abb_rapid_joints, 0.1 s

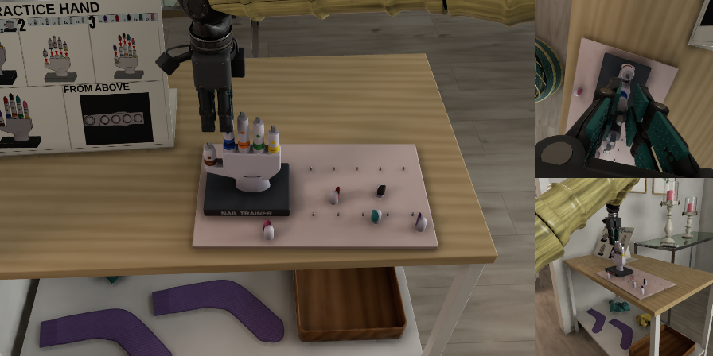R joints 124 13 52 75 -48 -75 -21, 859 2 205, -1 2 -100, 91 -42 -2, 17. Torso joints 482. Camera 156 228 869, 61 -27 -74, -42 -91 -1
MoveAbsJ [124.0,13.2,51.7,75.0,-48.0,-74.7,-20.9], vmax, fine, tool0;
g_MoveTo 16.7;
Set_torso [481.6];

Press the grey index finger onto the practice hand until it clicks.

MoveAbsJ [123.7,13.1,51.5,75.3,-48.2,-74.1,-20.8], vmax, fine, tool0;
g_MoveTo 0.2;
